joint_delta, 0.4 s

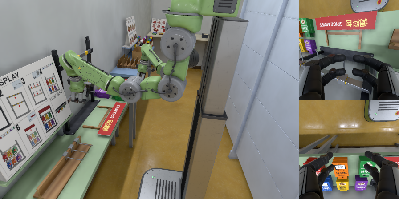R joints 52 -32 66 76 55 -129 -93, 330 -460 120, 17 0 -99, 0 100 0, 79, tips 18 -48 147, 18 47 147, -18 47 147, -18 -47 147. L joints -9 1 61 50 70 -133 -25, 552 32 197, 4 -36 -93, 0 93 -36, 15, tips 18 15 131, 18 -15 131, -18 -16 131, -18 15 131. Torso joints 739. Base. Camera 97 903 698, 10 -88 -47, -99 -14 6

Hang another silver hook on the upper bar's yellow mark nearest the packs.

R498501499499499501501501t500500500i500501499m500501499r500500500 L588323601582566415474499t500500500i500501500m500500500r500499500 B500500500
